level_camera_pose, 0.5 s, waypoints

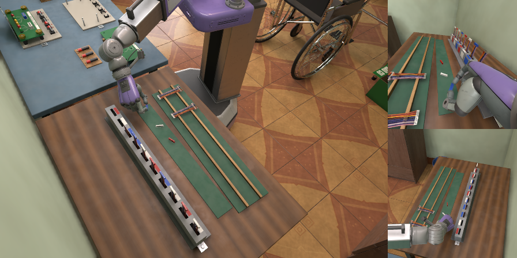R -120 754 626, 47 88 2, 10 -3 -99, 4, tips 18 30 104, 18 64 105, 6 33 76, -8 29 69, -17 31 61. Base. Camera 1593, 6 81 58, 100 -7 0
R470689407547588502510497401004t500500500i500500500m500500500r500500500l500500500 B500500500

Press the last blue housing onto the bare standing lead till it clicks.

R471685407540592501511497401000t500502498i500496498r500500499l501500501
